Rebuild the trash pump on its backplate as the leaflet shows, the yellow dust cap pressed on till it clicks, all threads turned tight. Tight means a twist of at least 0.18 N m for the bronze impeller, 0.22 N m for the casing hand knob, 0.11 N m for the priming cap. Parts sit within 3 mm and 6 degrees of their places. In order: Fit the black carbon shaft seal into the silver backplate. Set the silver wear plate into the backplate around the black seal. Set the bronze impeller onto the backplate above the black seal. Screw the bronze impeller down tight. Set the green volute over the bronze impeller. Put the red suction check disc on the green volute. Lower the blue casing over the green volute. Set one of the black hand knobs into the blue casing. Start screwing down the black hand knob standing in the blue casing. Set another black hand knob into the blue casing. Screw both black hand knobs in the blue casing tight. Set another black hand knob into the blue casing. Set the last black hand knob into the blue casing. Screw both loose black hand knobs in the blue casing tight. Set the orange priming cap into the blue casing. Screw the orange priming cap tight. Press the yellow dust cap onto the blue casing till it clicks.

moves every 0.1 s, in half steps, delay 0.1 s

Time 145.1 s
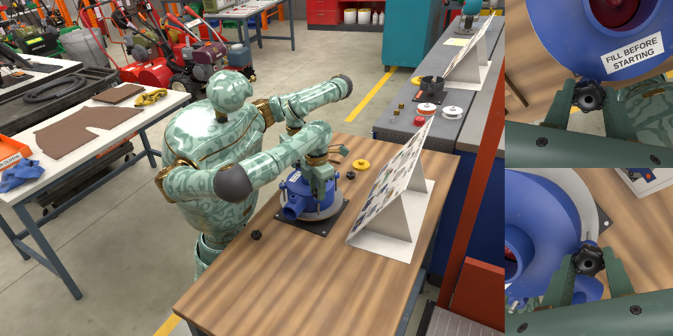C535 R529680465500600501527501404032e475626417 L518683509500600499401500487032e562636567

R504498500497616501500 L498498504503620499500
R504498500497616501500 L499498502503622499500
R504498500497616501500 L499498502503622499500
R503498499497616501500 L499498502501622498500
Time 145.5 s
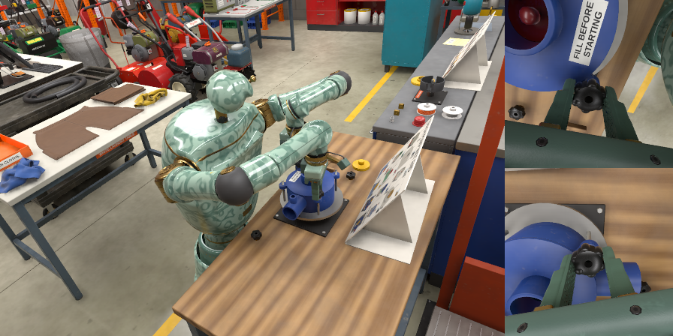C535 R529680466500600501449501414032e476628417 L518683509499600499426500567032e562633568

R503498499497614501500 L501498503501622498500
R503498499497616501500 L501498503501620498500
R503498499496616503500 L501498503501620498500
R501498498496616503500 L501498503501622498500
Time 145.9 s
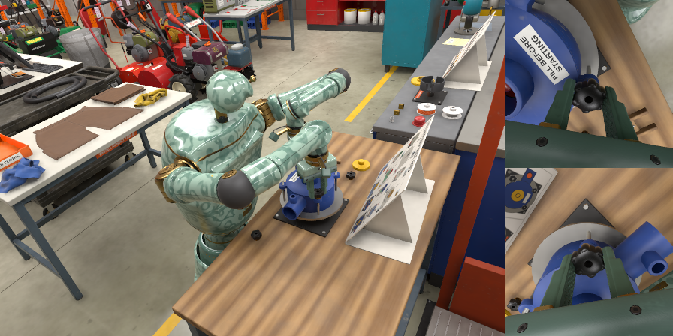C535 R530681466501600501402501479032e477631416 L518683510499600500503500600032e561631569

R501498498496616503500 L502498501501622498500
R501498498498616504500 L500498500501620498500
R501498498498592504500 L500498500501596498500
R499498497499548502500 L500498500500552500500
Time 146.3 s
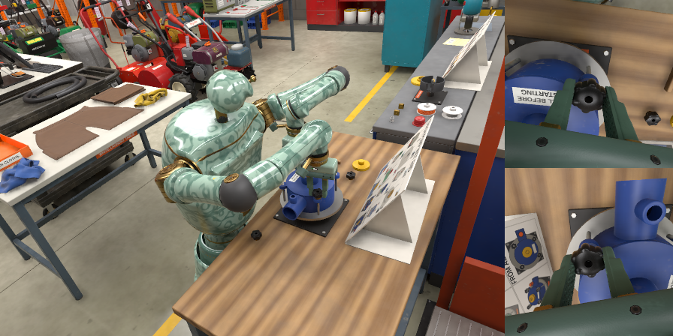C535 R530681466501600500416500555032e478633416 L518683510500600500577500564032e560629569

hold
hold
R500498500500508500500
hold
